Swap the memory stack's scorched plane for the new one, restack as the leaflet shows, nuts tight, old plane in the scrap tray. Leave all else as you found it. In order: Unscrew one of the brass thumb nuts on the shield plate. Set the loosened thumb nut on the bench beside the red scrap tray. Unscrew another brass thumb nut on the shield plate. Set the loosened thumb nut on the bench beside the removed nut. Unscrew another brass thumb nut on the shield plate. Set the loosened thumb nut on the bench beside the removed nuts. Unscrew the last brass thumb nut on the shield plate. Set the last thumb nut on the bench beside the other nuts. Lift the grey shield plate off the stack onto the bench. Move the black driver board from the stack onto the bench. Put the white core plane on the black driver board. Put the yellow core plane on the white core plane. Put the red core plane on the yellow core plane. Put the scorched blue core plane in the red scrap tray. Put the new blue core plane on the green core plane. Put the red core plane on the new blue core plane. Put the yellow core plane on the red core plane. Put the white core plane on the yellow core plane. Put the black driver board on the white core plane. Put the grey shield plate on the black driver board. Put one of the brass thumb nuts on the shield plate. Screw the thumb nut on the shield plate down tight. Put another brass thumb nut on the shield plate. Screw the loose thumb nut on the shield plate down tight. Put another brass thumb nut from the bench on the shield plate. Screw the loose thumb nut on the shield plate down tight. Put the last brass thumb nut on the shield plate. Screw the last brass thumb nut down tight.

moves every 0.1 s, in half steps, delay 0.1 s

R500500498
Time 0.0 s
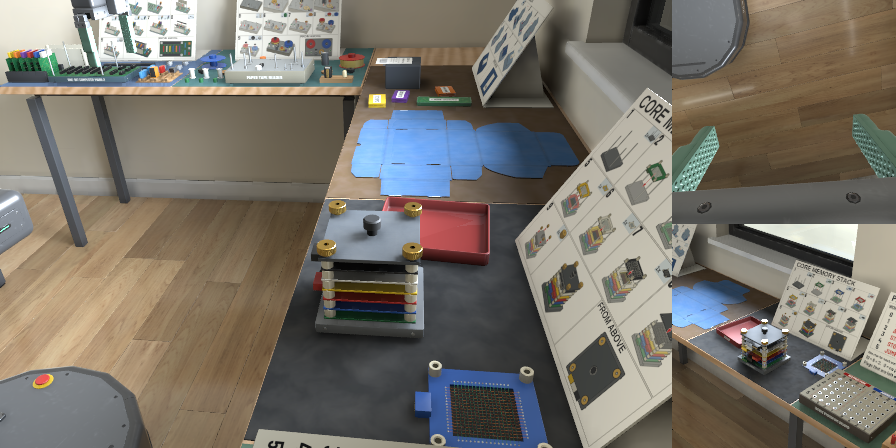C530 R381560534500600500528500596110e338449471

R508498488
R521498472
R541498448500498500500
R559498424
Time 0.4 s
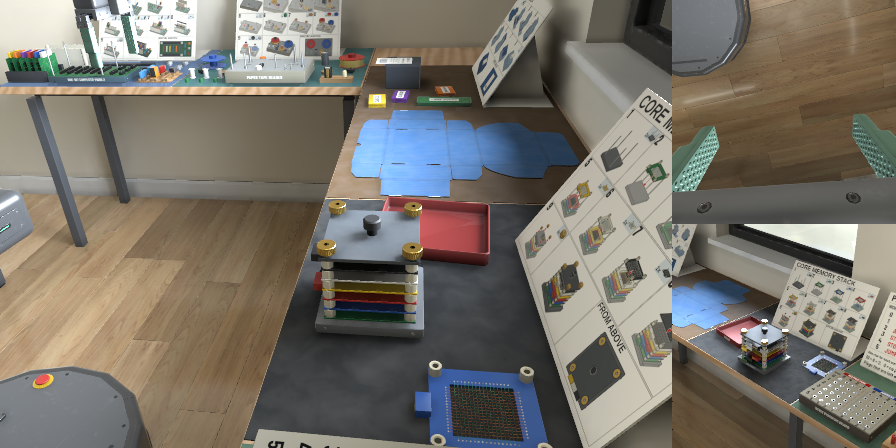C530 R386560528500600500527500596110e339448468

R571498410500498500500
R576498405500496500500
R576498405
R576496405500498498500
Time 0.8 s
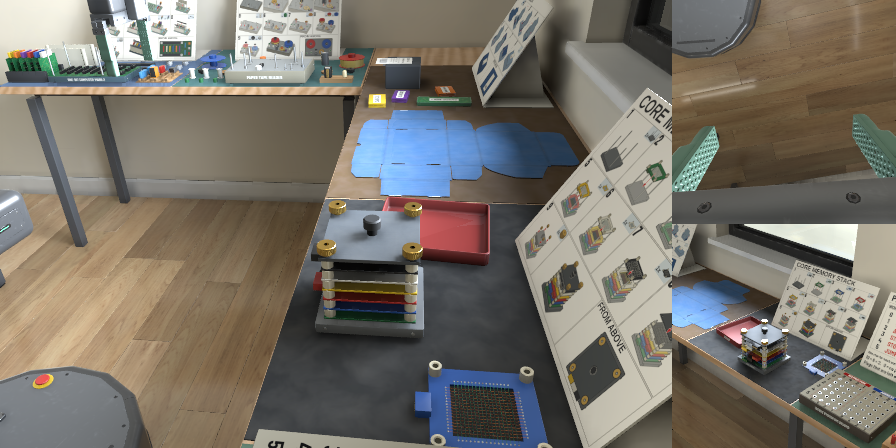C530 R402559508499600500525500597110e343447461

R576496405500498498500
R576498405500496500500
R576498405
R578498404498498498500
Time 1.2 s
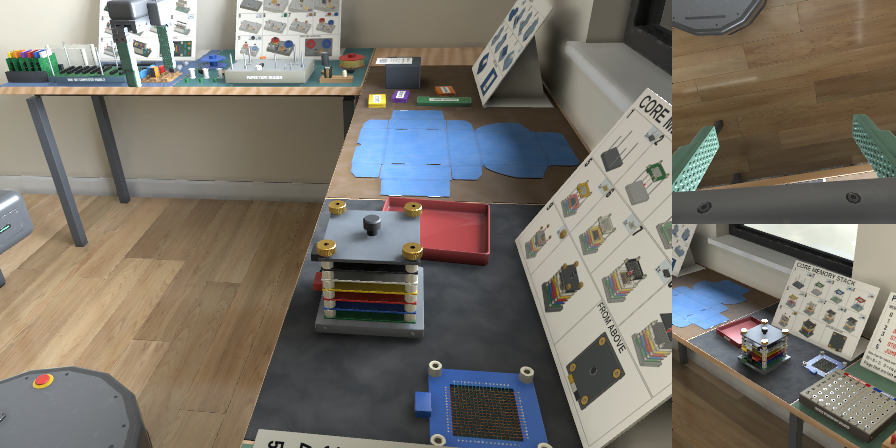C530 R416559490499600501523499597110e347447457

R577498402498498498500
R575498403500496498500
R576498405
R576496405498498498500
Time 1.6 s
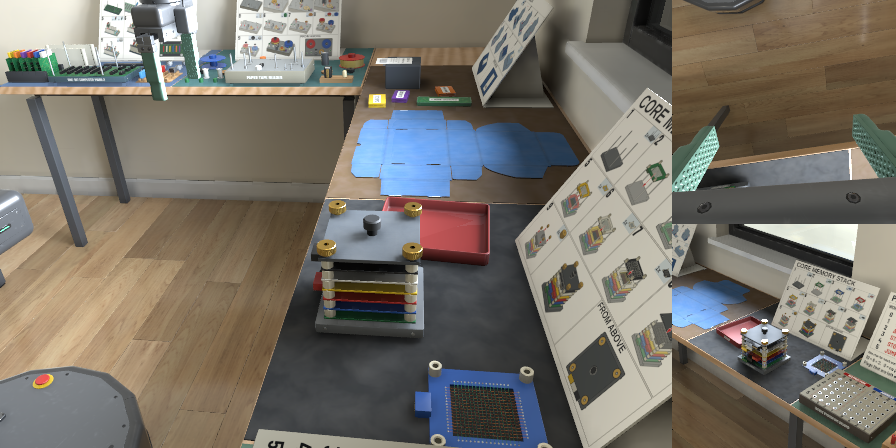C530 R432559469500600501521499598110e356449453

R576496405498496500500
R576498405
R576498405500498498500
R576498407500498498500
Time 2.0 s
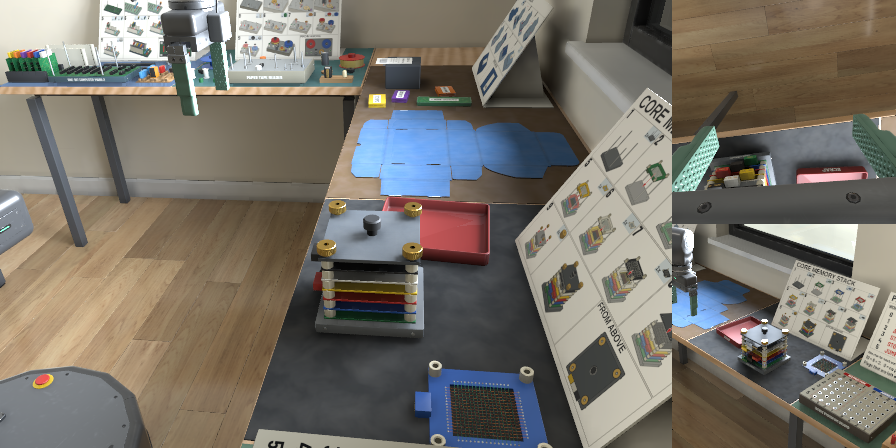C530 R451558445500600501519499598110e371454446

R574496407498496498500
R574496405
R572496405500498498500
R570498408500498500500
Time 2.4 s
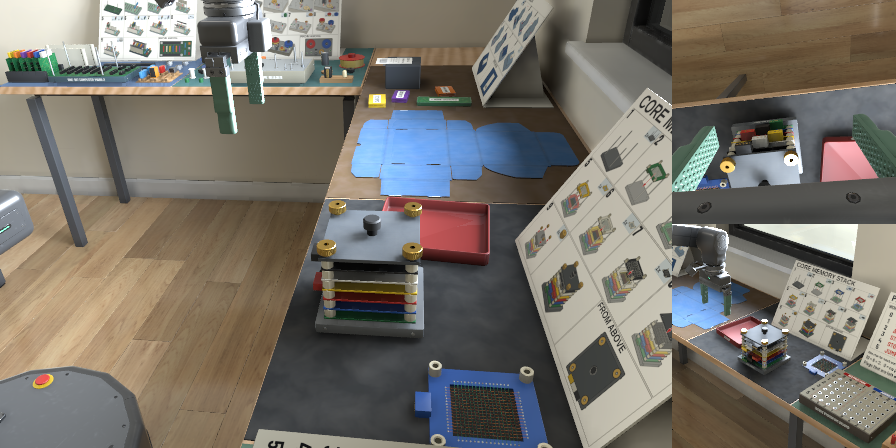C530 R468558424500600500517500599110e384461439

R559498424
R543498445500498498500
R521498470
R506498489
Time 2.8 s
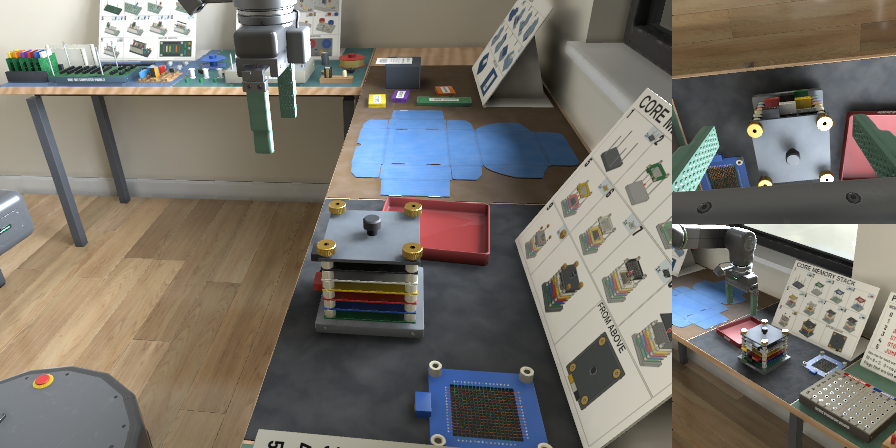C530 R477558411500600501515499599110e393468433

hold
hold
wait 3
R496496501
hold
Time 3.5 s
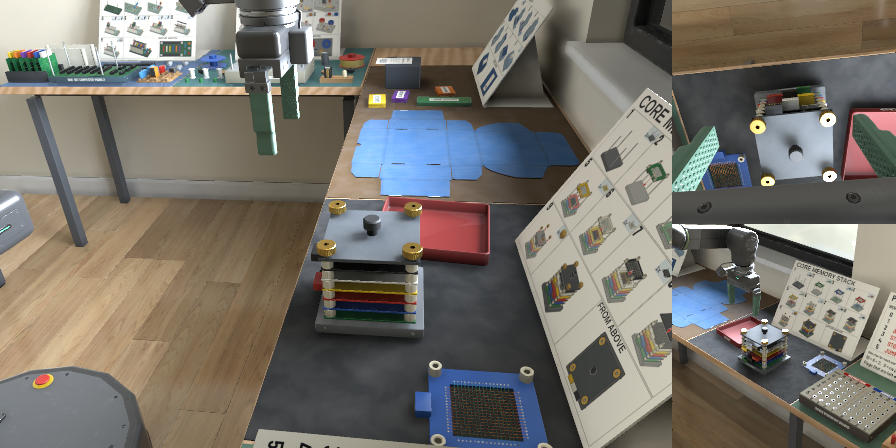C530 R478558411500600500515500599110e393468433

hold
hold
hold
R496498501 B501500500
R492498501 B502500500
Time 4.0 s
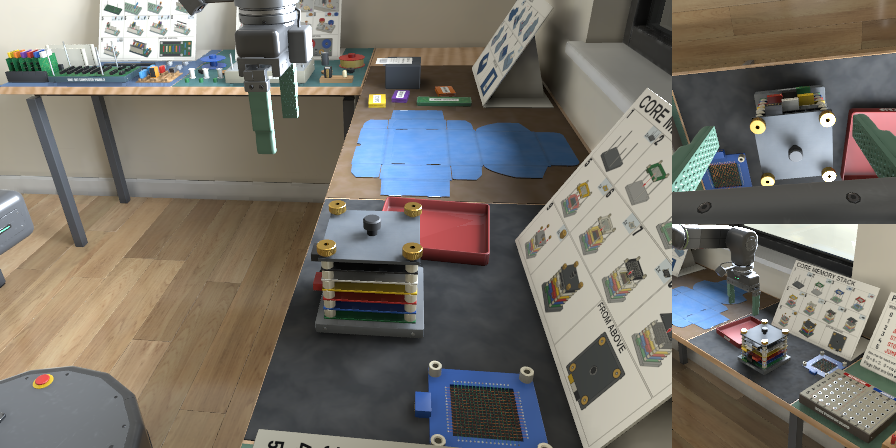C530 R477557411500600500515500599110e393467433

R490498502 B504500500
R486500503 B506500500
R485500505 B508500500
R481498506 B509500500
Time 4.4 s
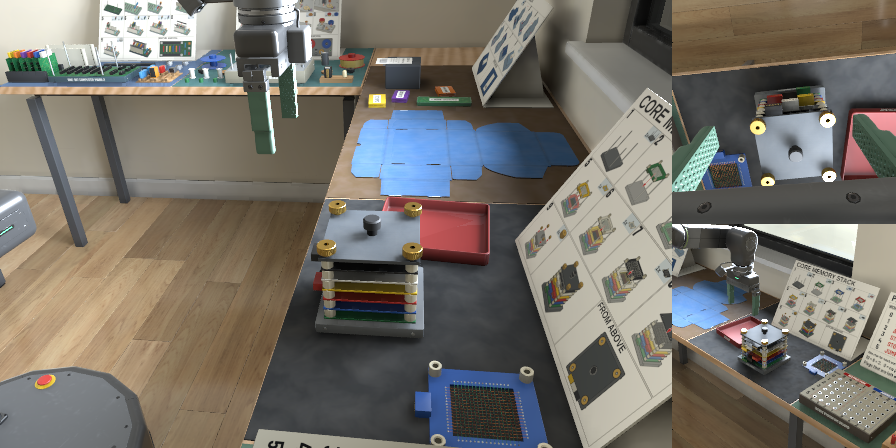C530 R477558411500600500515500599110e393466433

R477498506 B510500500
R474498505 B511500500
R474498505 B513500500
R473498507 B514500500
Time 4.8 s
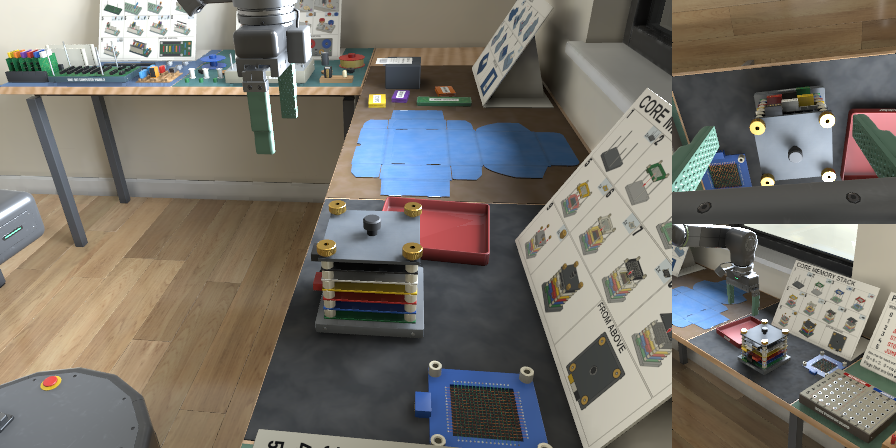C530 R477557411500600500515500599110e394463432

R471498507 B514500501
R467498508 B515500501
R467498508 B516500500
R469500508 B516500500
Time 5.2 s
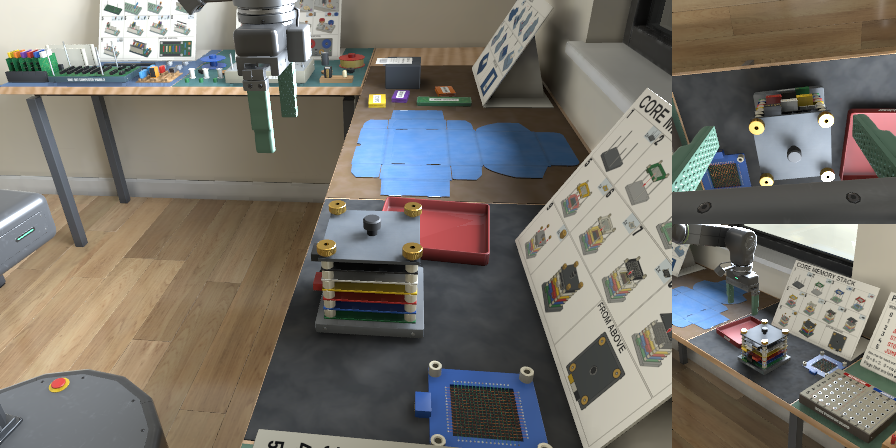C530 R477557412500600500515500599110e395460432

R467498508 B516500500
R465498508 B516500500
R467498508 B516500500
R467498508 B516500500
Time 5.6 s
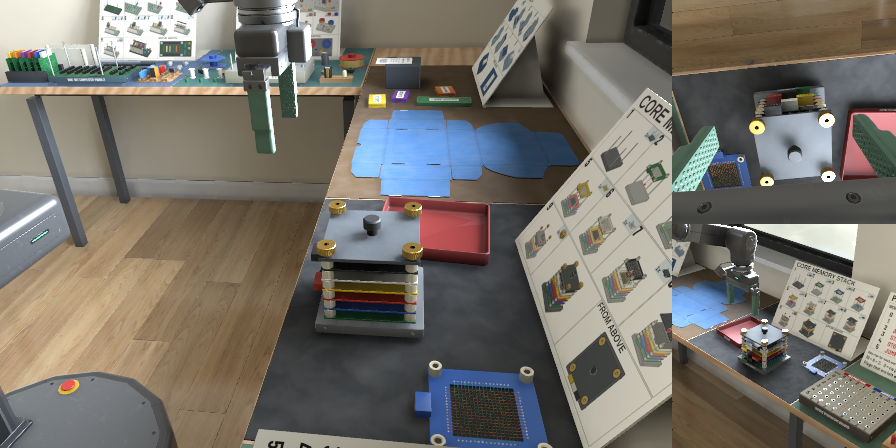C530 R477558411500600500515500599110e396457430

R469498508 B516500500
R471498507 B515500500
R471498507 B514500501
R471498507 B513500501
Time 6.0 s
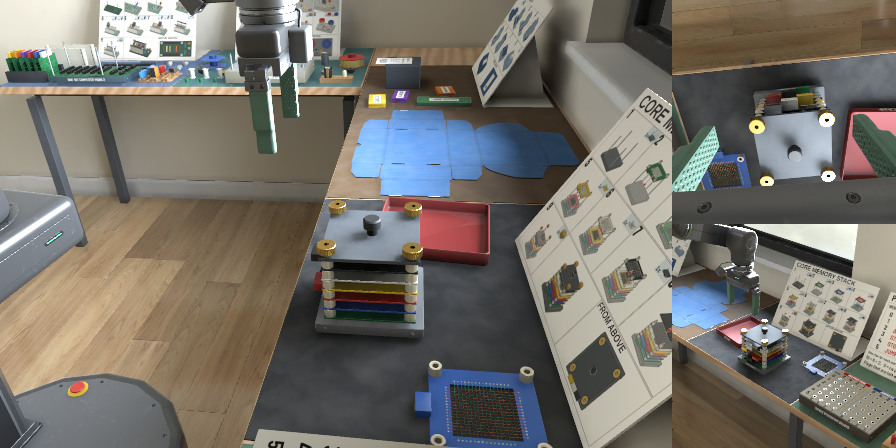C530 R477557411500600500515500599110e398454429

R475498507 B512500500
R478498504 B510500500
R480500504 B509500500
R483500505 B508500500
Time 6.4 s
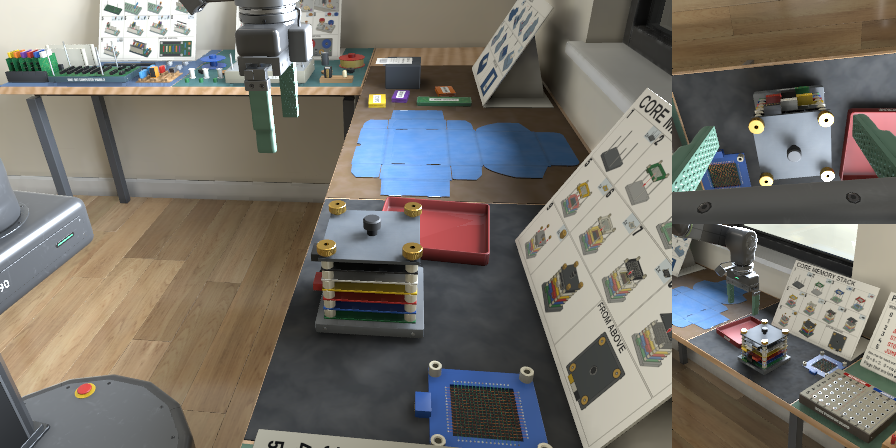C530 R477558412500600500515500599110e399452428

R487498504 B507500500
R488498502 B505500500
R490498502 B503500500
hold
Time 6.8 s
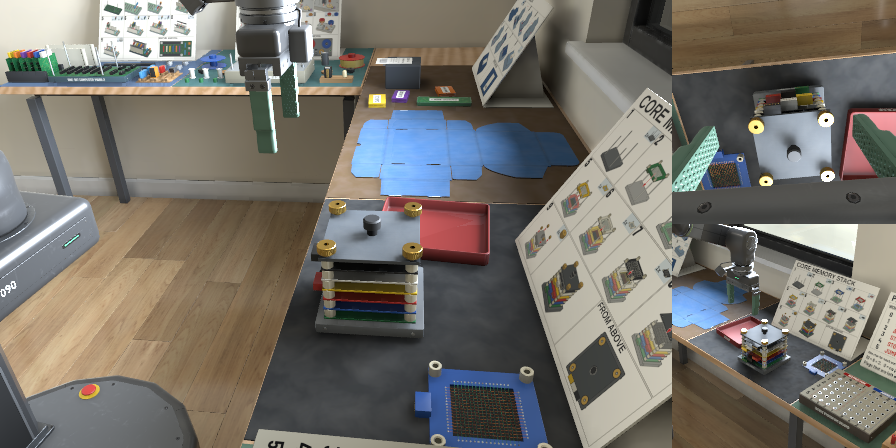C530 R477557412500600500515500599110e399451428

hold
R498496500500502500460
R498486500500518500460
R500474498500538500460
R503466495500568500500
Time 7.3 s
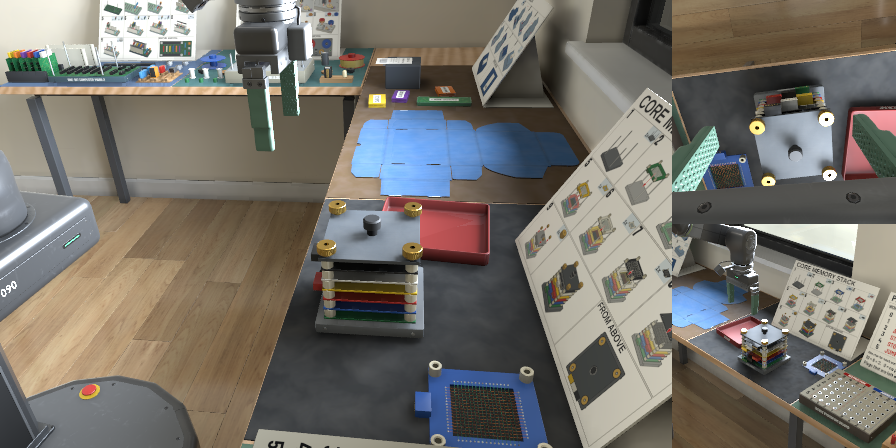C530 R477556412500600500521500598110e399451428

R506462491500596500460
R512476486500610500460
R516500479500614500465
R524526473500614500500
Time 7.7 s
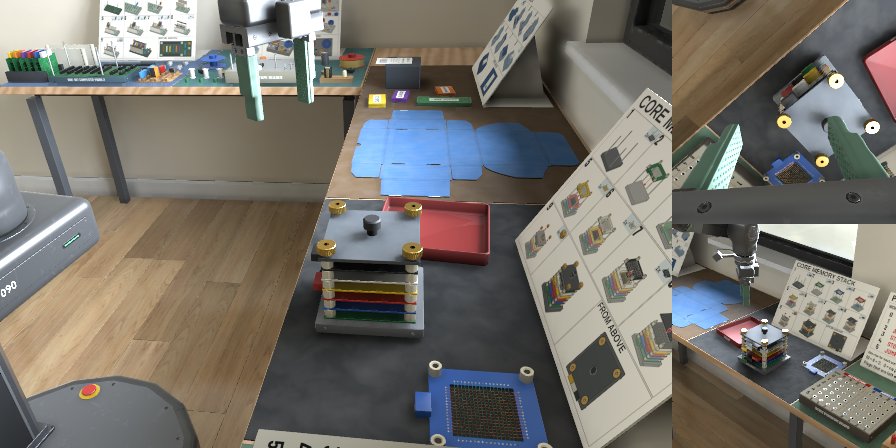C530 R480550409500600500583500556064e399451427

R527546469500614500500
R529562468500614500500
R527570469500614500500
R524574473498614498500
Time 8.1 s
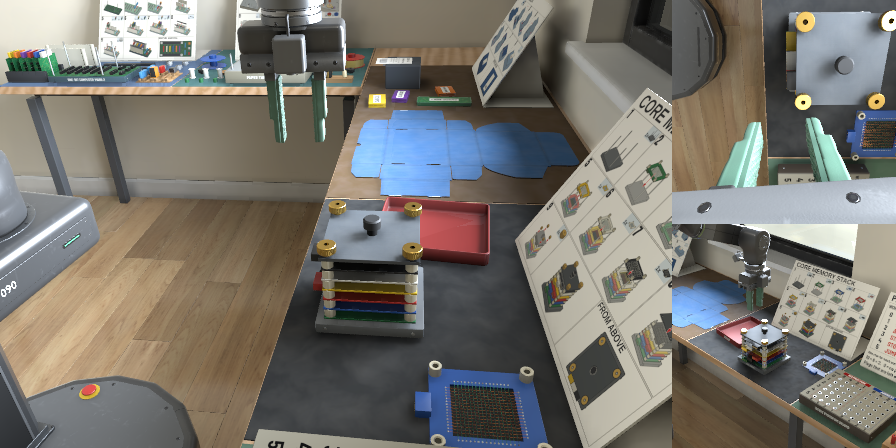C530 R485559403500600500599500484035e407455425

R518576478498614498500
R512576486500612498500
R508572490500604500500
R503556495500580500500
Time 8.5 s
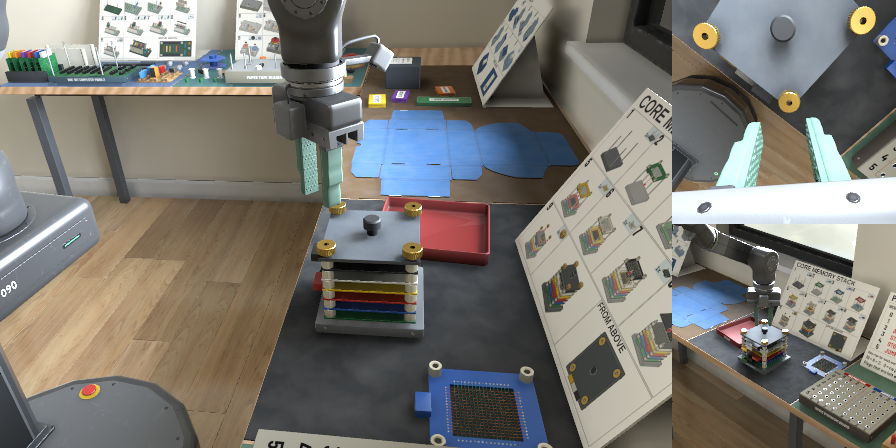C530 R490578398500600500543500410035e421464421

R500536498500552498500
R498516498500524498500
R498502498500508500500
hold
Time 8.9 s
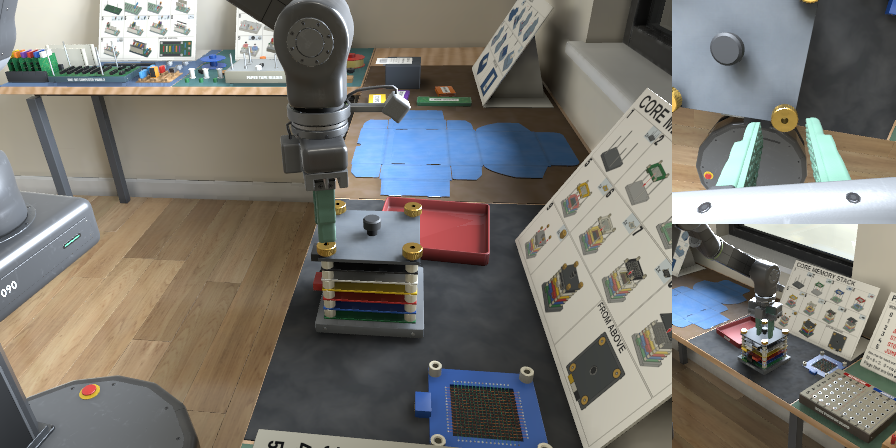C530 R490585397500600500511500401035e424466421

hold
R500512500500498498500
R500528502
R498534502
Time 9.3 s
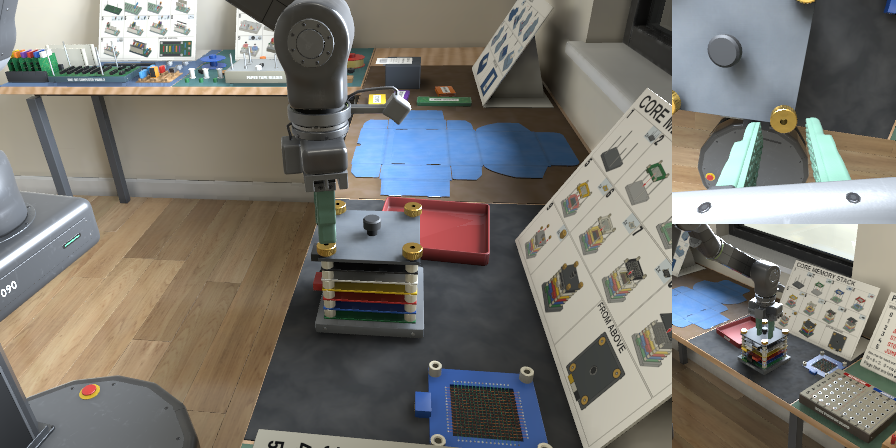C530 R490586397500600500511500401035e424466421

R498530500
R498516498
hold
R498500500
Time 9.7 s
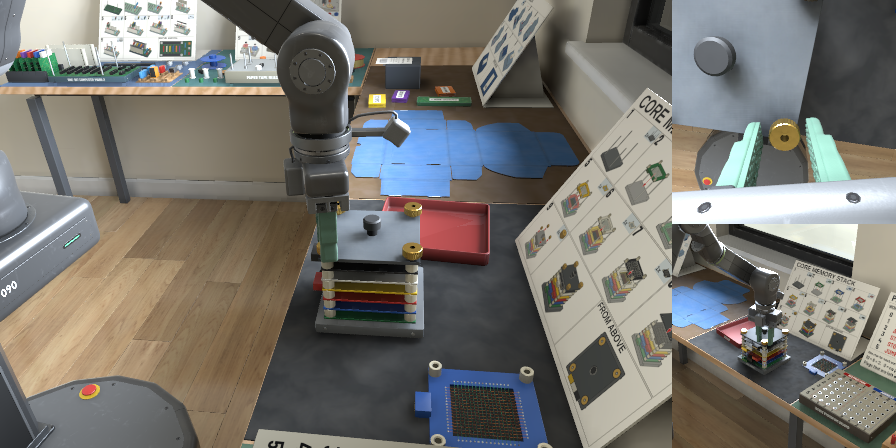C530 R491592397500600500512500401035e428469421

R498500500500500500465
hold
R498498500
hold
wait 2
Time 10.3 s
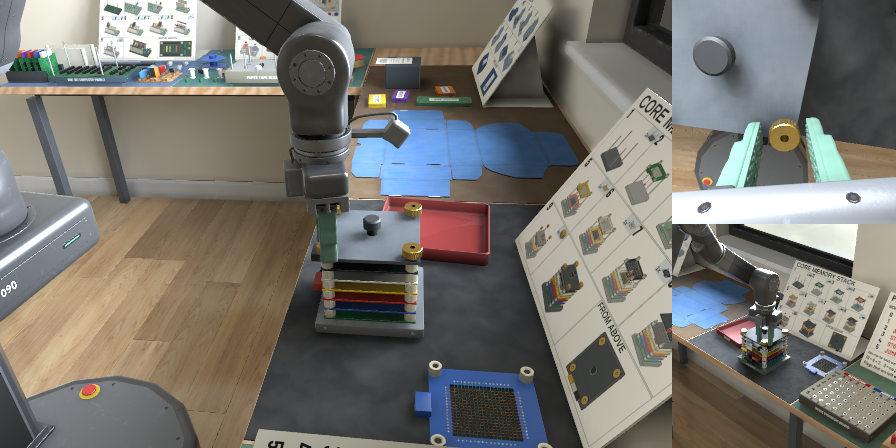C530 R490593398500600500512500401035e428469421

hold
hold
hold
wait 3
R498498500500450500500
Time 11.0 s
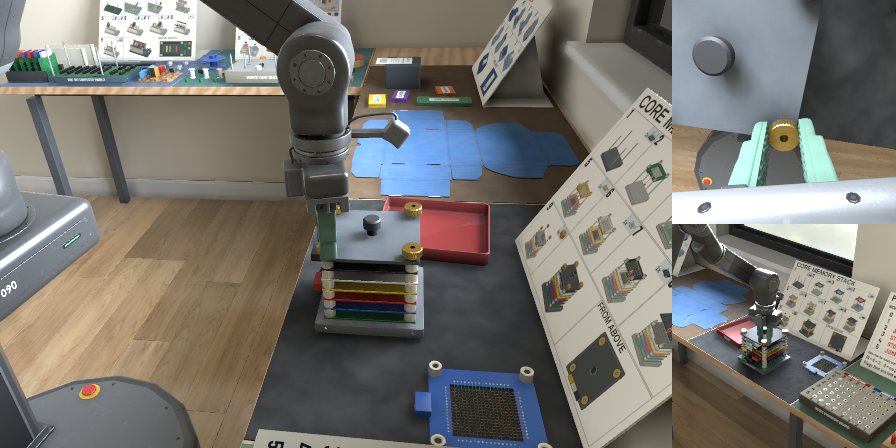C530 R490593397500600500512500401023e428469421

R498498500500400500500
R498498500500382500500
R498498500500382500500
R500498500500382500500
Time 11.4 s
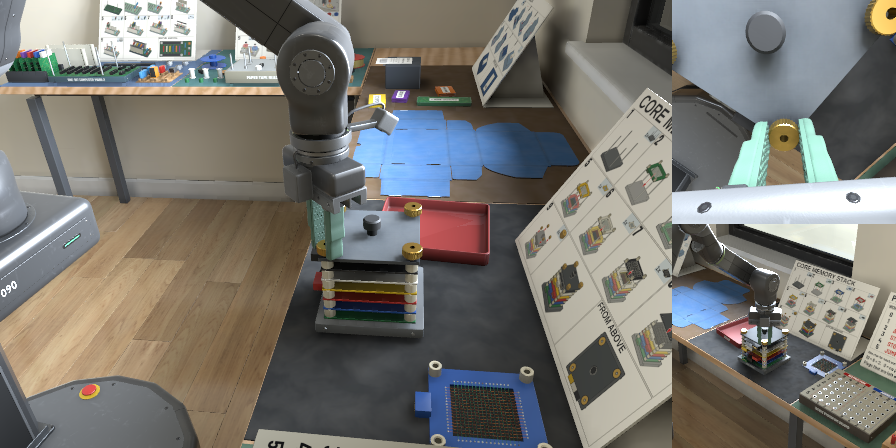C530 R490592398500600500565500424023e428469421

R500498500500382500500
R500498500500382500500
R500498500500380500500
R500498500500380500500
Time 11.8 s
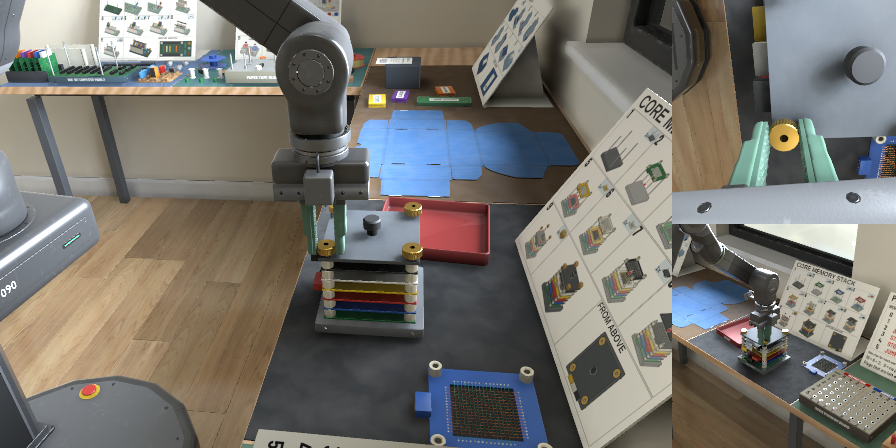C530 R490592398500600500599500515023e428469421

R500498500500382500500
R500498500500382500500
R502498500500382500500
R502498500500382500500
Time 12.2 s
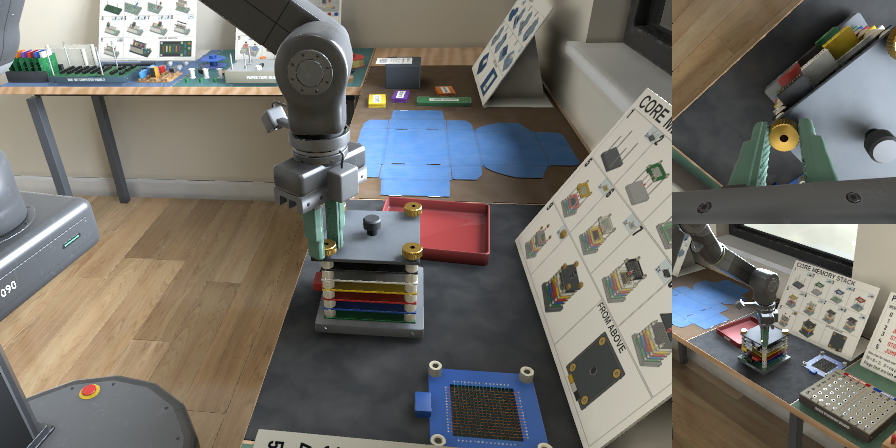C530 R490592398500600500550500587023e428469421

R502498500500382500500
R502498500500380500500
R502498502500380500500
R502498502502382498500
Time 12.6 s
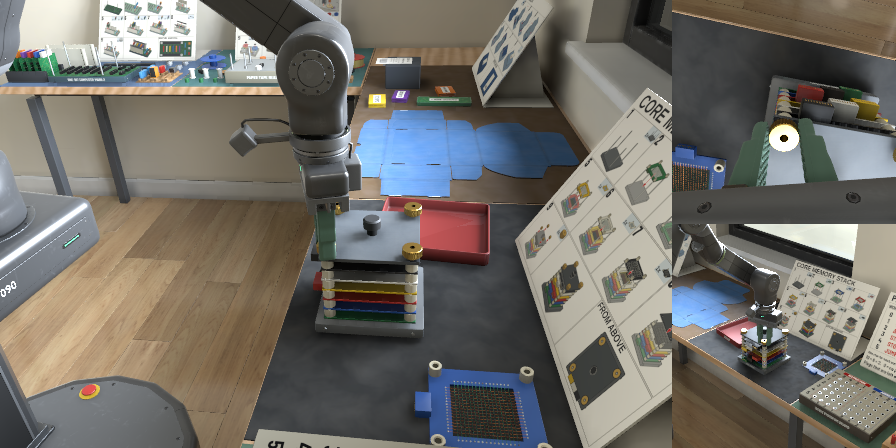C530 R490592397499600500463500593023e428469421

R502498502502382498500
R500498502502382500500
R500498502500382500500
R500498502500382500500
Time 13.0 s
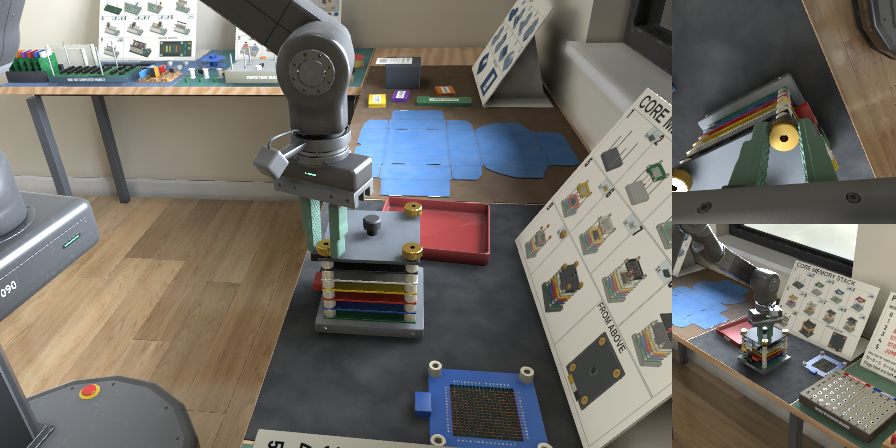C530 R490592397500600500405500530023e428469421

R500498502502380500500
R500498502502380500500
R500498502500382500500
R500498502500382500500
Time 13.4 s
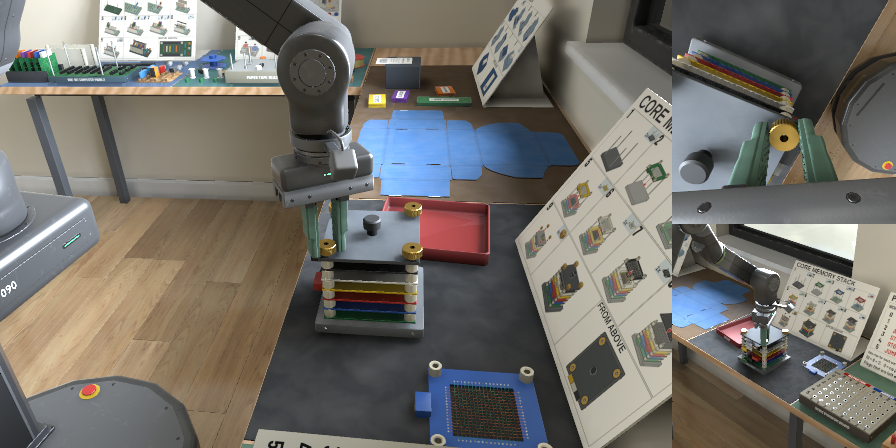C530 R490592397500600500417500444023e428469421

R498498502500390500500
R498498502500432500500
R498498502500476500500
hold
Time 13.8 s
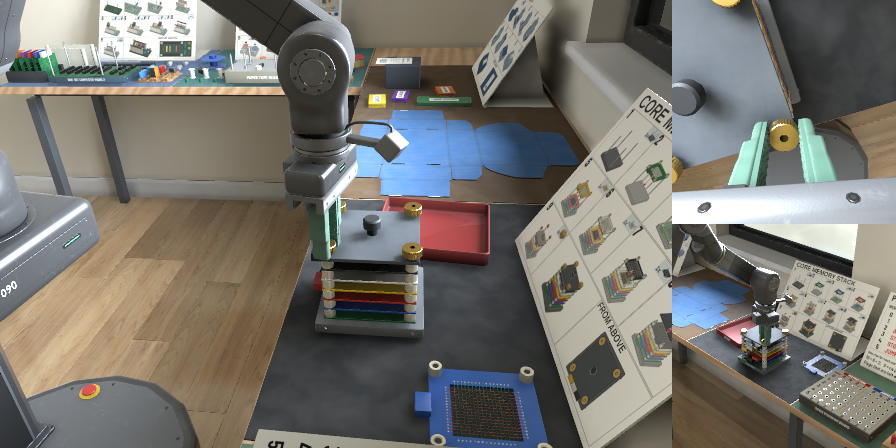C530 R490592397500600500467500406023e428469421

hold
R498498500500502500510
R498498500500512500508
R498498500500554500500
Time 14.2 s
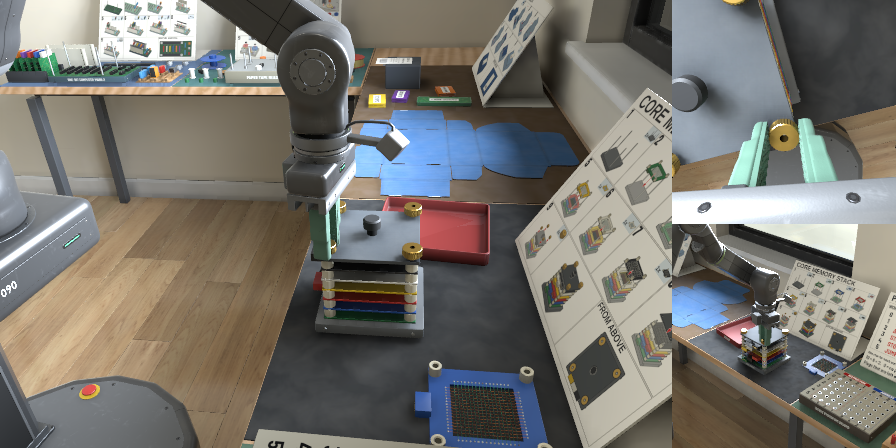C530 R490592397500600500467500406027e428469421

R498498500500596500500
R498500500500614500500
R498500500500616500500
R498498500500618500500
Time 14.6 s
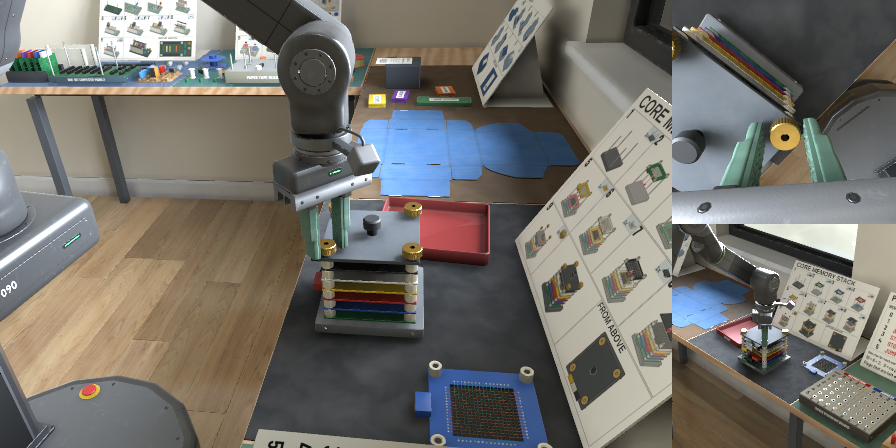C530 R490592398500600500414500450031e428469421

R498498500500618500500
R498498500500618500500
R498498500500618500500
R498498500500618500500
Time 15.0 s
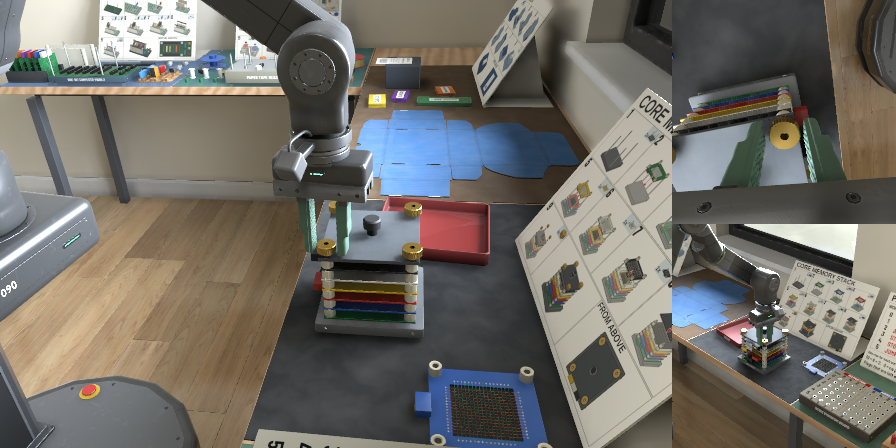C530 R490592398500600500411500546031e428469421

R498500500500618500500
R498500500500616500500
R498498500500616500500
R500498498500618500500
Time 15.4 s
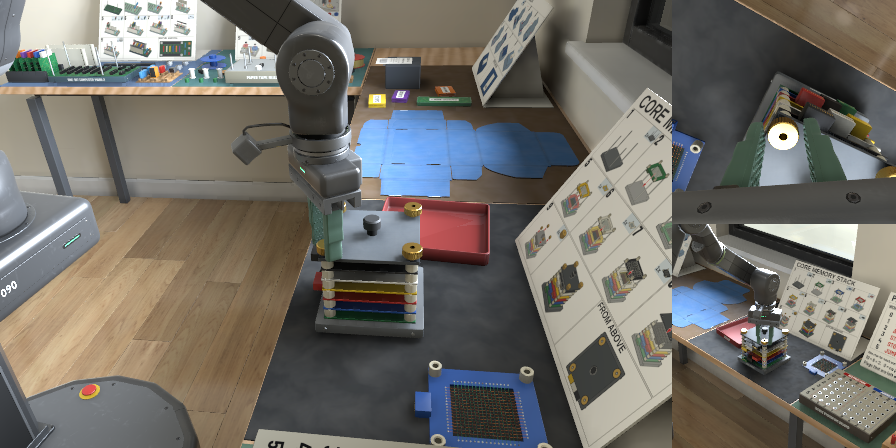C530 R490592398500600500480500598031e428469421

R500498498500618500500
R498500500500618500500
R498498500500618500500
R498498500500618500500
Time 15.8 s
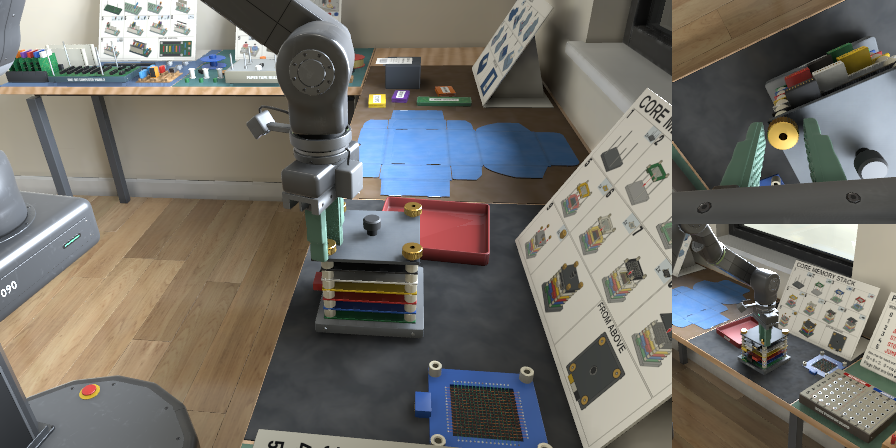C530 R490592398500600500555500584031e428469421

R498498500500616500500
R498500500500616500500
R498498500500618500500
R498498500500618500500
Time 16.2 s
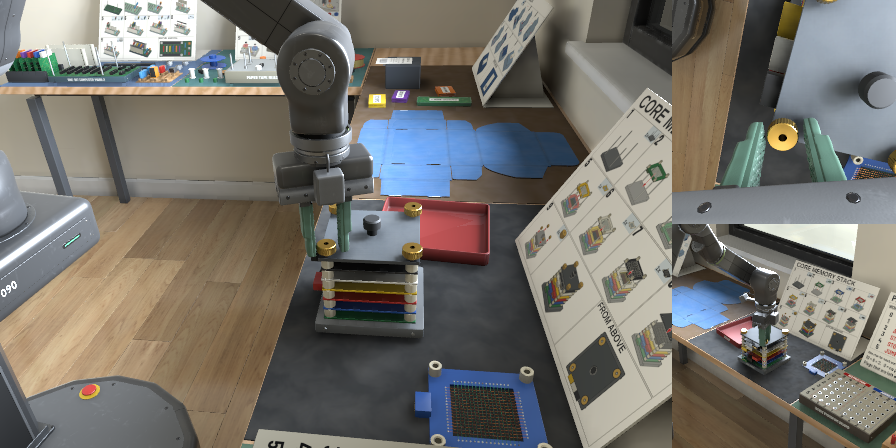C530 R490592398500600500599500510031e428469421

R498498500500618500500
R498500500500618500500
R498500500500610500483
R498498500500570498500
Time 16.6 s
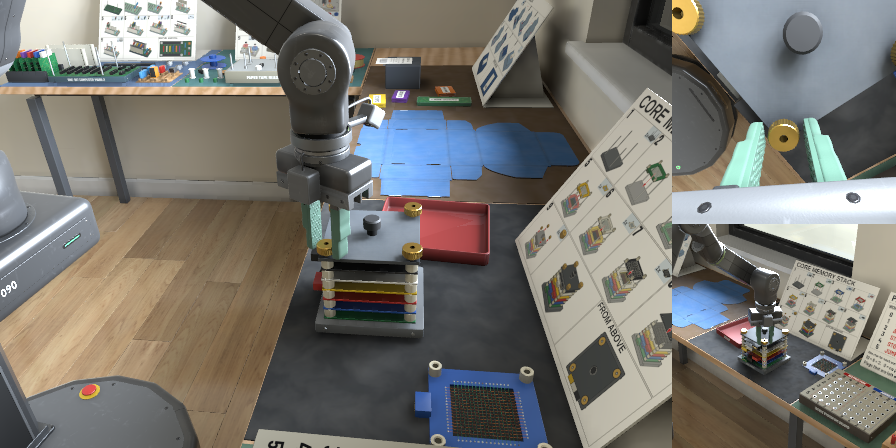C530 R490592398500600500564500423031e428469421

R498498498500520498500
R498498498500456500500
R498498500500406500500
R498498500500384500500
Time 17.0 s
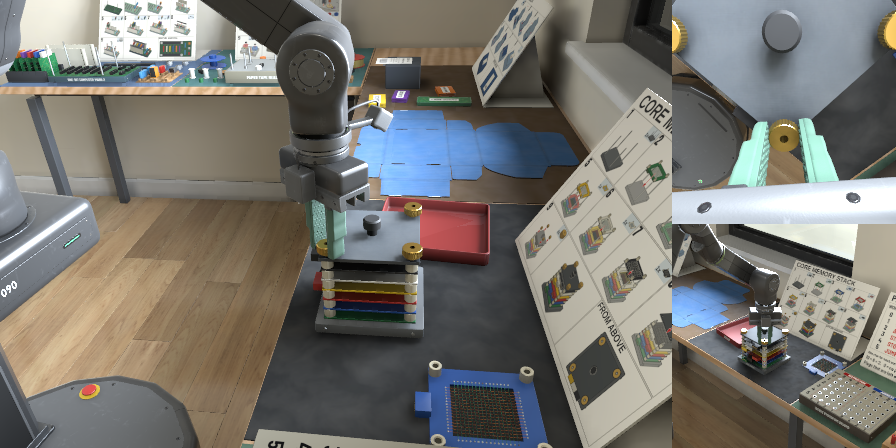C530 R490592398500600500580500440023e428469421

R500498498500382500500
R500498498500382500500
R500498498500382500500
R500498498500382500500
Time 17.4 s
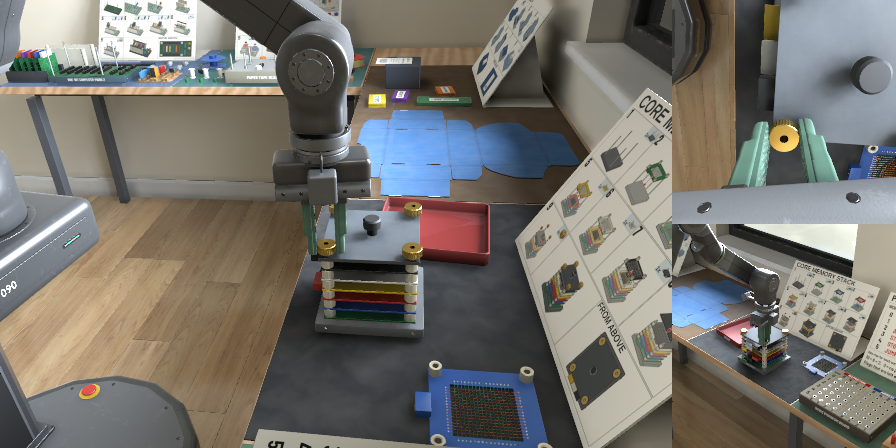C530 R490592398500600500597500525023e428469421

R500498500500380500500
R502498500500380498500
R502498500500382498500
R502498500500382498500
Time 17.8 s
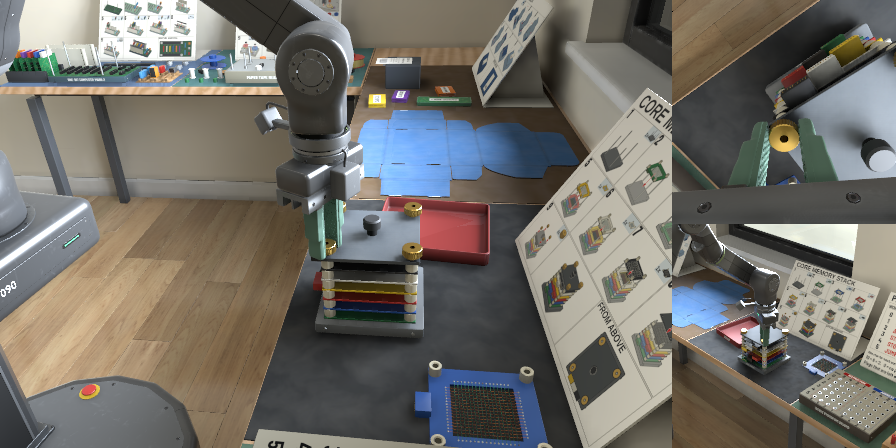C530 R490592398500600500550500587023e428469421

R502498500500382500500
R502498500500382500500
R502498500502380498500
R500498502502380498500
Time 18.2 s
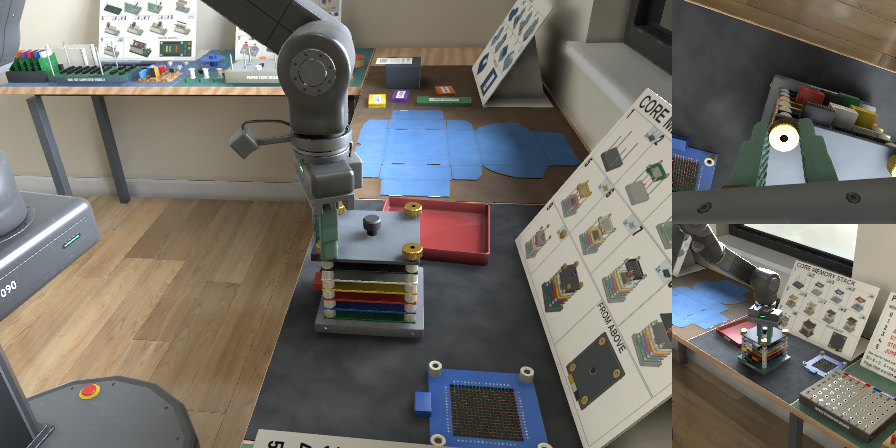C530 R490592397499600500453499588023e428469420

R500498502500382498500
R500498502500382498500
R500498502500382500500
R500498502500382500500
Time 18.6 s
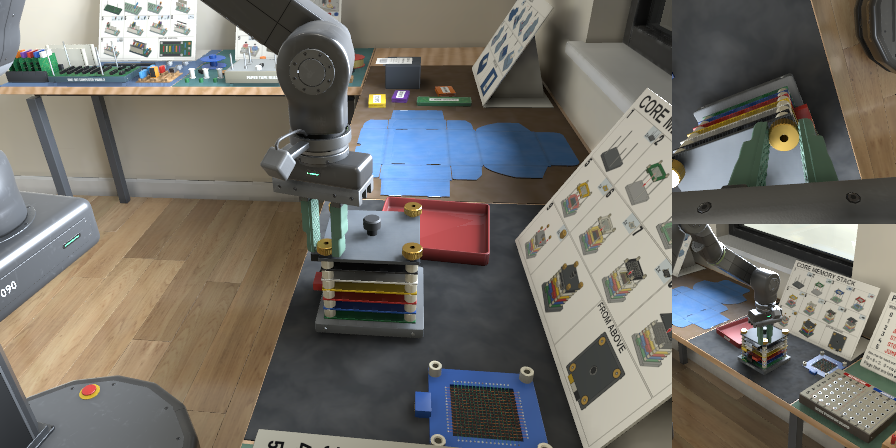C530 R490592397499600500402500519023e428469421

R500498502502380500500
R500498502502380500500
R500498502500382500500
R500498502500382500500
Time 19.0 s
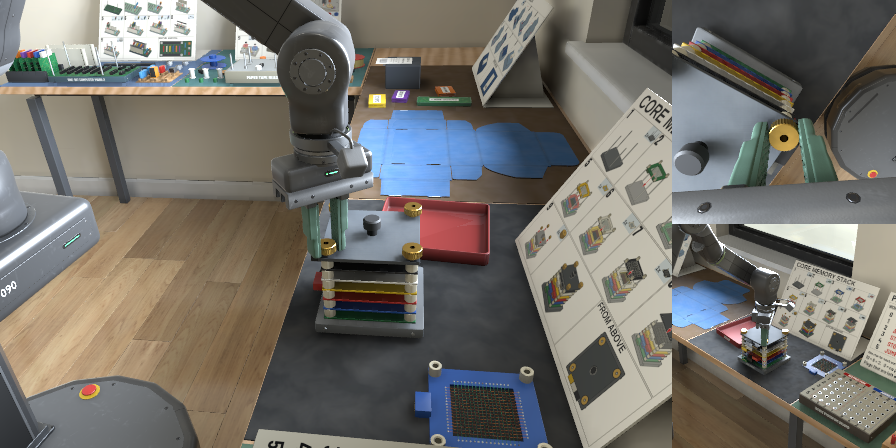C530 R490592397500600500424499435023e428469421

R500498502500390500500
R500498502500432500500
R500498500500476500500
hold
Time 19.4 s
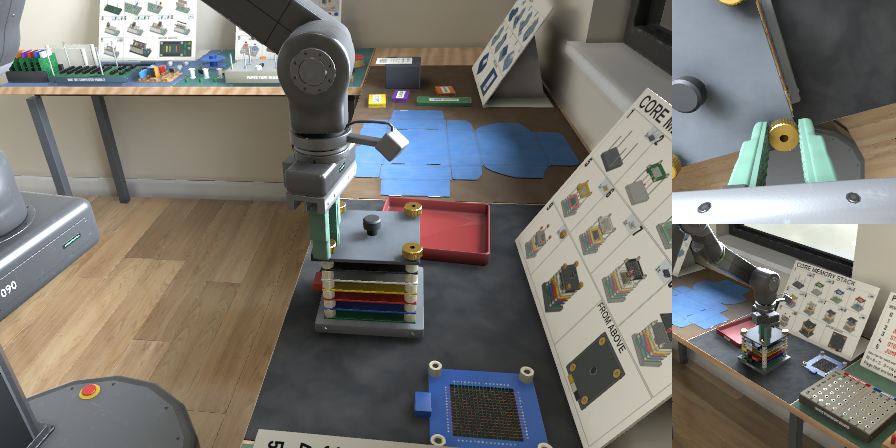C530 R490592397500600500468499405023e428469421

hold
R500498502500502500510
R500498502500512500508
R498498502500554500500
R498498500500596500500
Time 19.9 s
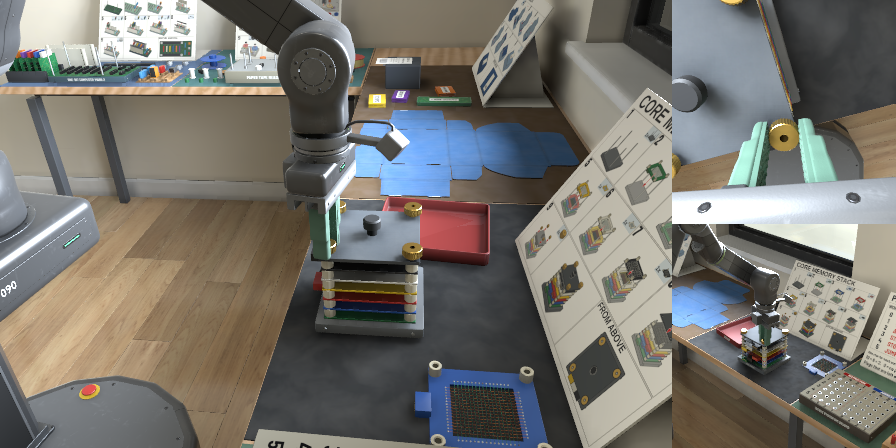C530 R490592397499600500465499406023e428469421

R498498500500614500500
R498498500500618500500
R498498500500618500500
R498498500500618500500
